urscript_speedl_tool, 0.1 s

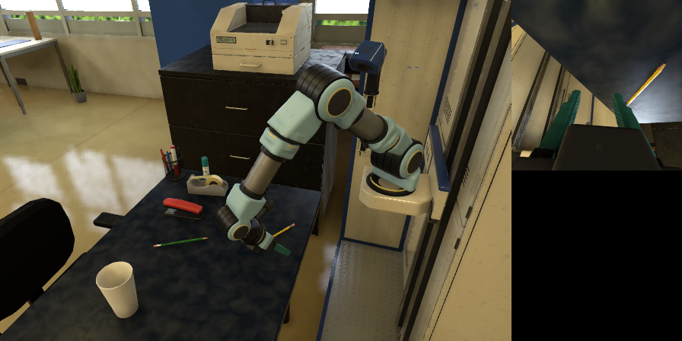R 44 723 731, 48 77 42, -65 0 76, 45. Camera 783, -2 53 85, 100 4 0

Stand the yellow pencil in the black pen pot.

speedl(in_tool([-0.012, 0.081, 0.009, 0.05, -0.01, 0.06]), a=5)
rq_move(113)
